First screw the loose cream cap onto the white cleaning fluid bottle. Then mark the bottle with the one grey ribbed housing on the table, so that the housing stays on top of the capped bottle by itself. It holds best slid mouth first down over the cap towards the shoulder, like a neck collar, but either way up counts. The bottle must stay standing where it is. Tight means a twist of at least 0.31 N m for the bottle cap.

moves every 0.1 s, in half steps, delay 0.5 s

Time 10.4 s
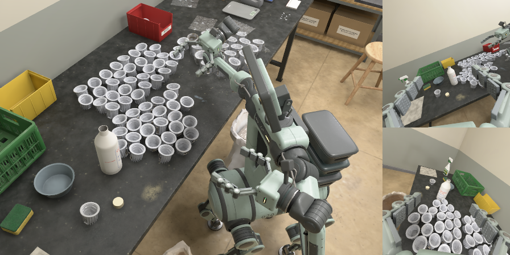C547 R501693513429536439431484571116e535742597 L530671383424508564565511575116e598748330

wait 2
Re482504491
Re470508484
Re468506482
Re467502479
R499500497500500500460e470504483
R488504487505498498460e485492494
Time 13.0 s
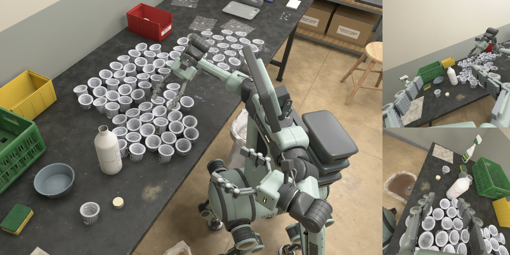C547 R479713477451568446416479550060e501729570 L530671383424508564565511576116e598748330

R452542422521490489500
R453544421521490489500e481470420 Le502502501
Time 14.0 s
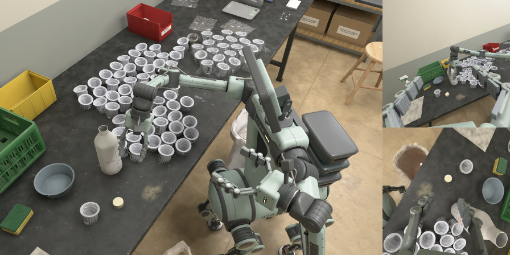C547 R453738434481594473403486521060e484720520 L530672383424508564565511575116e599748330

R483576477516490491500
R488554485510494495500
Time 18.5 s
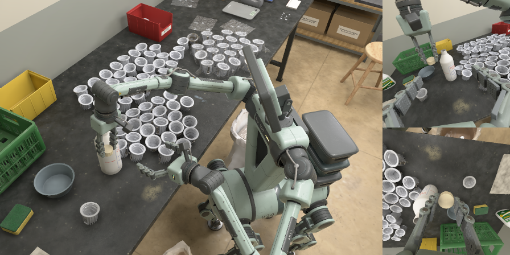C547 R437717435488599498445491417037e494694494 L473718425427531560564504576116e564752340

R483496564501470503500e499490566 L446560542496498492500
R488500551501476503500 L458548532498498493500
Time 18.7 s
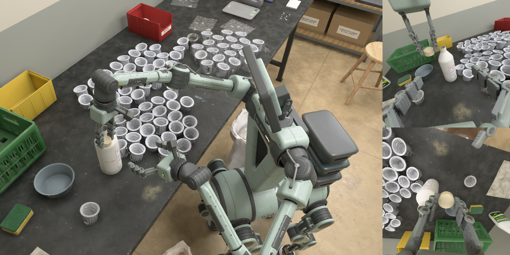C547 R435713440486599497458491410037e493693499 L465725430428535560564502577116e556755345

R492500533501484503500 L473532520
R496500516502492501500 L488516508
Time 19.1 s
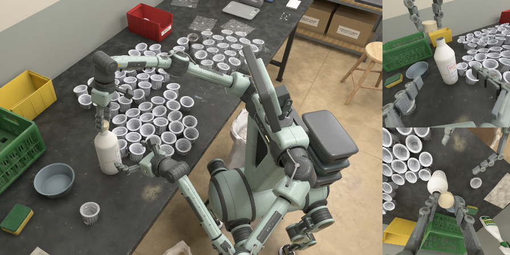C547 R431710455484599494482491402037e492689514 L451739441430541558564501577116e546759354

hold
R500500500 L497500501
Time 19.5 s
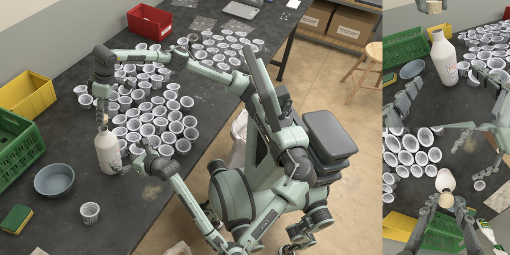C547 R430710460484599493490492401037e492690518 L448743444430542558564500577116e543760357

L454518538
L442522547
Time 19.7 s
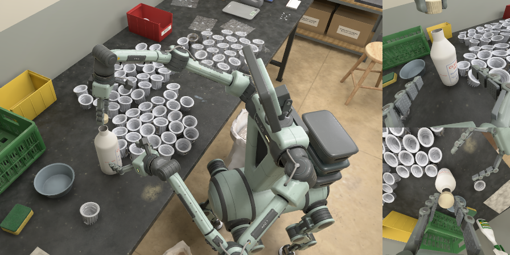C547 R430710460484598493490492401037e492690518 L448743444430543558564500577116e543760357

L445518546
L452514538502498501484
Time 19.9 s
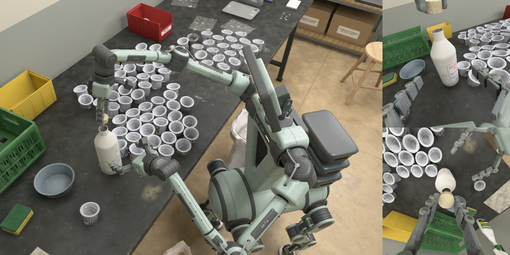C547 R430710460484598493490492401037e492690518 L446744445430543558564500577116e542760358

L463508531
L472506524
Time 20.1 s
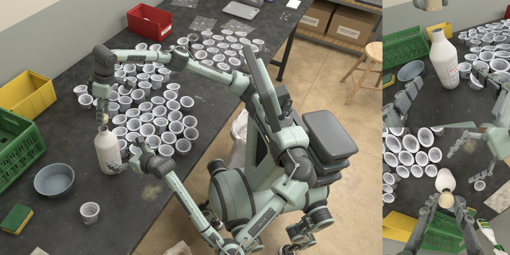C547 R430710460484598493490492401037e492690518 L441745449430543558564500577116e539760362

L484502513
hold
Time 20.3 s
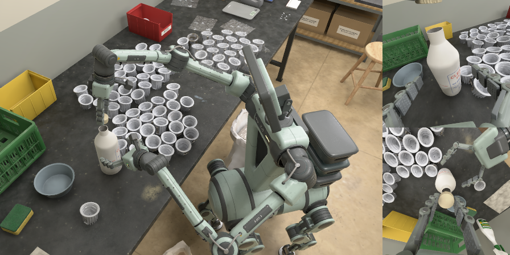C547 R430710460484598493490492401037e492690518 L435748454430543558564500577116e534760368

hold
L501500498500500500478
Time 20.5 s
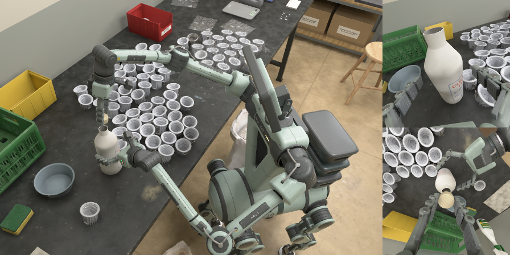C547 R430710460484598493490492401037e492690518 L431749457430542558563499577116e531760372

hold
hold
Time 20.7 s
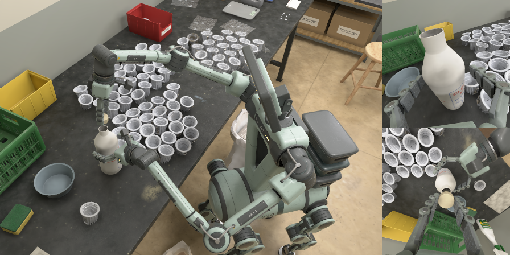C547 R430710460484598493490492401037e492690518 L429749459430542557563500577100e530760374

hold
hold
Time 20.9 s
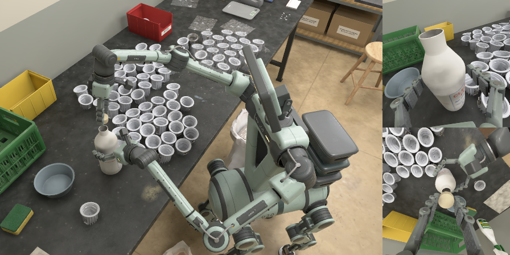C547 R430710460484598493490492401037e492690518 L429749459430542557563500577100e530760374

hold
R500512500 L499502502500500500495
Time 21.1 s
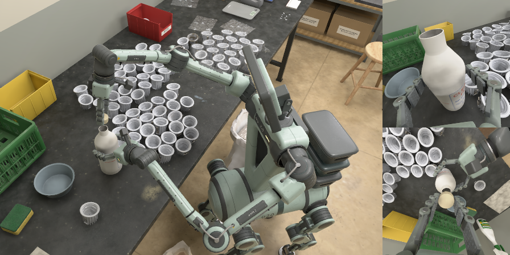C547 R430710460484598493490492401037e492690518 L429749459430542557563500578085e530760374

R501522498
R500530500
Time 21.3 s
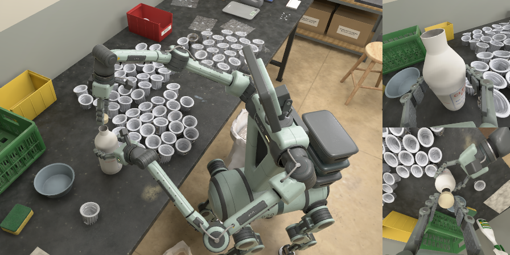C547 R430710460484598493490492401037e492690518 L429749459430542557563500578082e530760374

R500532500
R500528500
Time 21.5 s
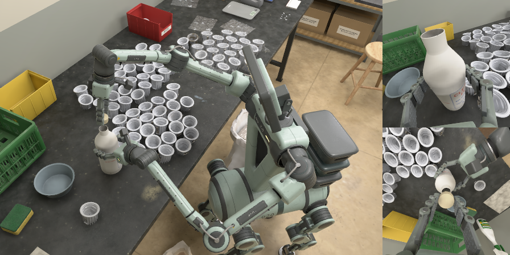C547 R430710460484598493490492401037e492690518 L429749459430542557563500578082e530760374

R500520500
R500516500
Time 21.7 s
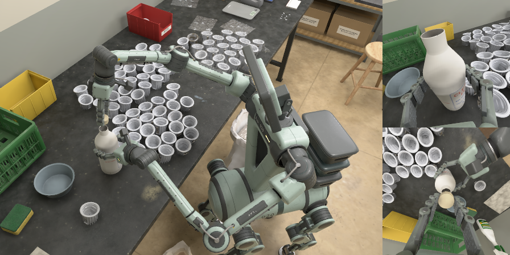C547 R430713459484598493490492401037e491691520 L429749459430542557563500578082e530760374

R498512499
R494508498
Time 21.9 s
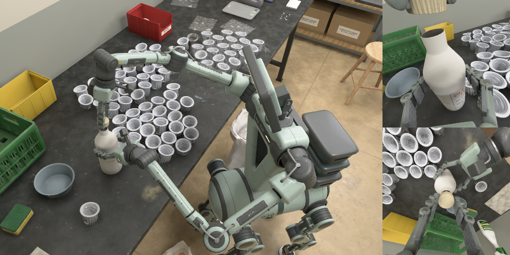C547 R431716459484598493490492401037e491693521 L429749459430542557563500578082e530760374

R491504497
R491504497503500492500
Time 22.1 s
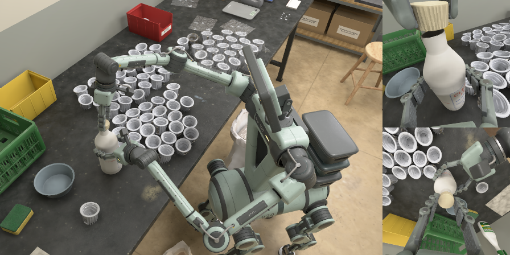C547 R431718459484598493490492401037e490694522 L429749459430542557563500578081e530760374

R492504497506500485500
R495506496509500482500
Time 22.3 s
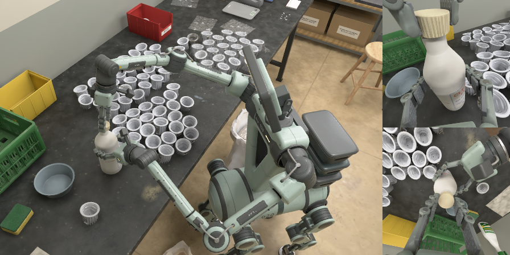C547 R430720459484598493490492401037e490695523 L429749459430542557563500578081e530760374

R497506497509500482500 L502502501
R498504499507500488500
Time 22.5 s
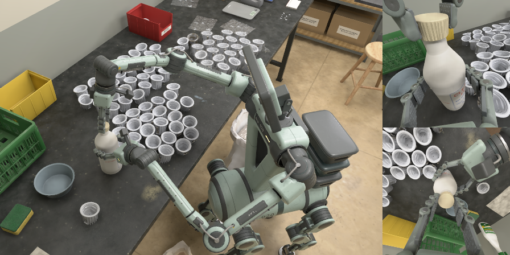C547 R430720459484599493490492401037e490695522 L429749459430542557563500578081e530760374

R500502500
hold
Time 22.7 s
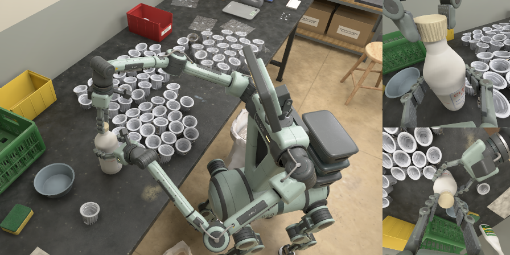C547 R429721459491599495490495401037e490694516 L428749459430542557563499578081e530760374

hold
R500508500
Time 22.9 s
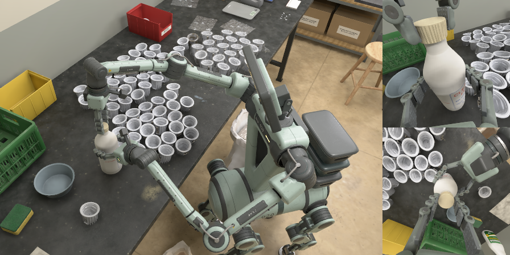C547 R429721459498600499489499401037e491694508 L429749459430542557563500578081e530760374

R500514500498506499500
R500510500498534499500
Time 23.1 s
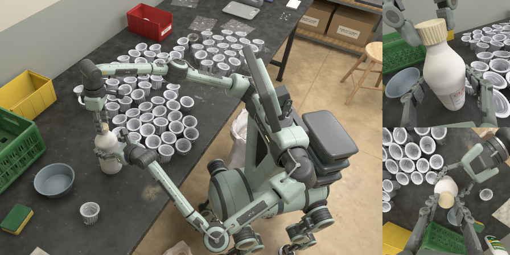C547 R429722459500600500489500401037e491694505 L429749459430542557563500578081e530760374

R499506497500564500500
R499506497500588500500
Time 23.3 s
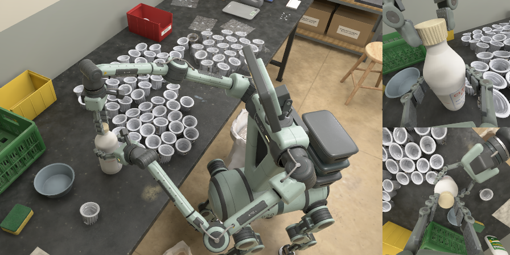C547 R429722459500600500489500401037e491694506 L429749459430542557563500578081e530760374

R498506499500602500500
R498506499500608500500
